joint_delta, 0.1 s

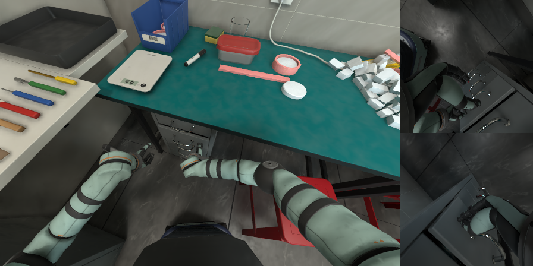R joints 71 14 -85 64 26 -83 -47, 606 -34 435, 97 -21 -14, -14 3 -99, 0, tips 12 40 99, 21 41 105, 3 39 104. L joints 27 35 -20 124 53 -100 -128, 529 186 565, 85 -30 -42, 40 -15 91, 47, tips 13 -10 105, 18 -69 105, 4 -69 105. Torso joints 46. Base. Head -3 34. Camera 302 -3 1096, 49 -4 -87, -5 -100 2

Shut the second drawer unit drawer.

R502500499494500507497500t497497501i500501500m499502501 L500500500500500500500499t500500500i500499500m500499500 B500500500 E500499
